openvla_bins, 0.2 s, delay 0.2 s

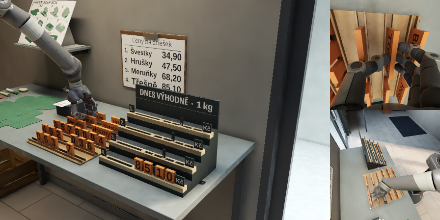R -411 37 1664, 10 88 47, 57 -44 69, 9, tips 0 -1 170, 30 39 178, 0 32 179, -30 37 178. Camera 1517, 0 -94 -34

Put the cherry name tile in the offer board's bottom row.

128 125 127 128 128 128 0 128 128 128 128 128 128 128 128 128 128 128 128
